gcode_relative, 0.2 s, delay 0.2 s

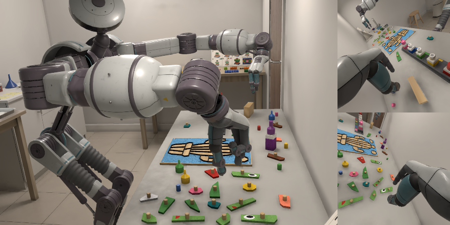R 743 -675 193, 0 0 -100, 62 78 0, 25, tips 21 26 154, 23 89 155, 9 54 93. L 850 260 158, -1 0 -100, 25 97 0, 25, tips 22 -27 153, 22 -90 155, 9 -55 93. Base. Camera 766 -1417 557, -21 93 -29, 98 20 -8

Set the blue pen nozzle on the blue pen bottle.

T2 G91 G1 X23.4 Y-11.0 Z-20.3 A0.3 B0.0 C12.1 S25.2
